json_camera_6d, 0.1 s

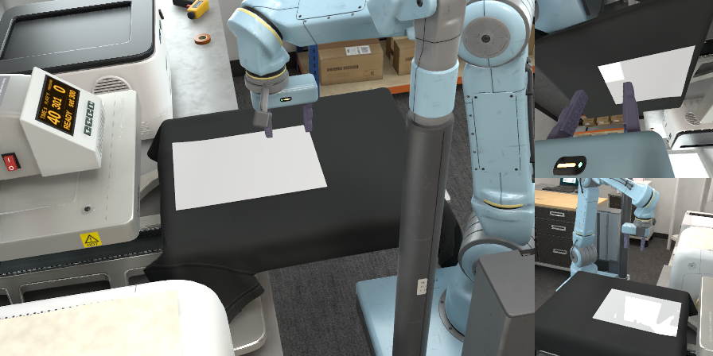R 8 -82 1109, 9 76 64, -99 15 -5, 55. Camera 848, -9 -76 -65
{"arm": {"position": [0.008, -0.082, 1.109], "rotation": [0.133, 0.633, -0.763, -0.987, 0.152, -0.046], "gripper": 0.055}}

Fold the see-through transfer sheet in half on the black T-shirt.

{"arm": {"position": [-0.011, -0.093, 1.160], "rotation": [0.133, 0.633, -0.763, -0.987, 0.151, -0.047], "gripper": 0.055}}
